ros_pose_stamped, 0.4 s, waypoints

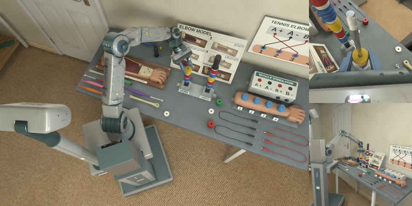R 245 -474 217, -68 -20 -71, -28 96 0, 40. Base. Camera -359 -167 1324, 39 -5 -92, -30 -95 -8
pose: {position: {x: 0.2454, y: -0.4739, z: 0.2167}, orientation: {x: 0.131, y: -0.915, z: 0.055, w: 0.379}}
gripper: {position: 0.0397}
base: {forward: 0.0000, left: 0.0000, turn_left: 0.000}

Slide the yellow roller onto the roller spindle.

pose: {position: {x: 0.2457, y: -0.4740, z: 0.2160}, orientation: {x: 0.131, y: -0.916, z: 0.054, w: 0.374}}
gripper: {position: 0.0517}
base: {forward: -0.0003, left: 0.0000, turn_left: 0.000}
